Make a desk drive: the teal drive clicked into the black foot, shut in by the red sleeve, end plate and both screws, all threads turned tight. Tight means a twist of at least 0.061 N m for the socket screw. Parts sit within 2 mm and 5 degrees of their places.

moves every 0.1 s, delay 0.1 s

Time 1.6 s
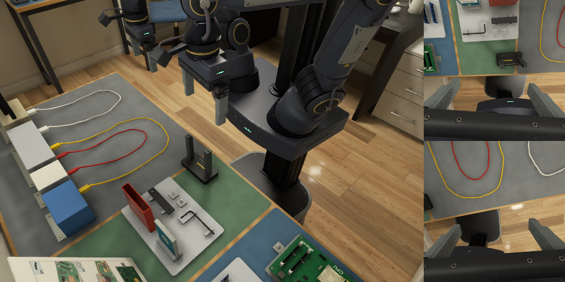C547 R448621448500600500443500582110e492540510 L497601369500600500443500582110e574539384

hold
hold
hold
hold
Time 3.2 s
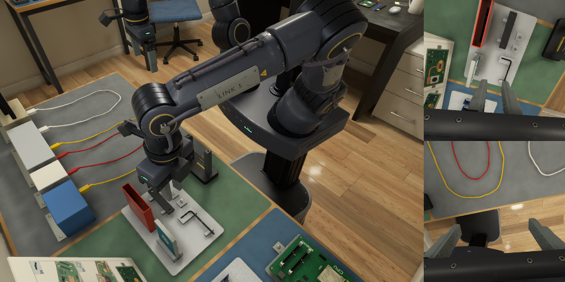C547 R449620448500600500443500582110e492540510 L479635334500600500563500578018e549553365

L495509491500511501500
hold
hold
hold
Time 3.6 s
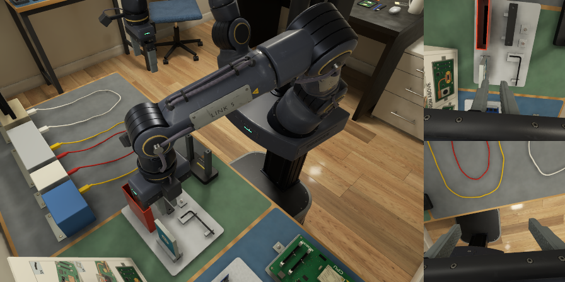C547 R449620448500600500443500582110e492540510 L477638330500600500573500568018e546558361

hold
hold
L501498501
hold
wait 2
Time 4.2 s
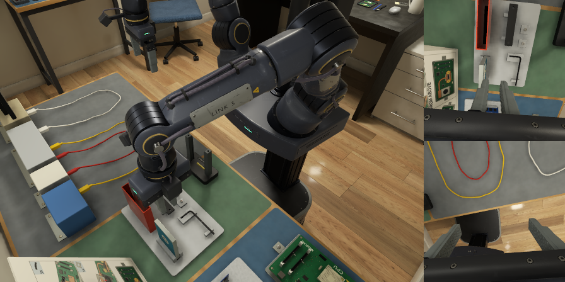C547 R449620448500600500443500582110e492540510 L477638331500600500573500568018e546558361

L498508493
L496516486
L496521482
L496520484
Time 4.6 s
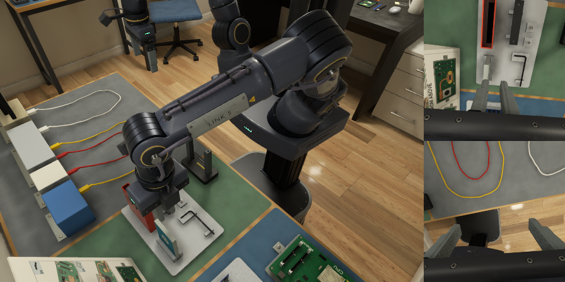C547 R449620448500600500443500582110e492540510 L475643327500600500573500568018e544560359

L498517491499499500500
L499515496
L500512500
L501512501
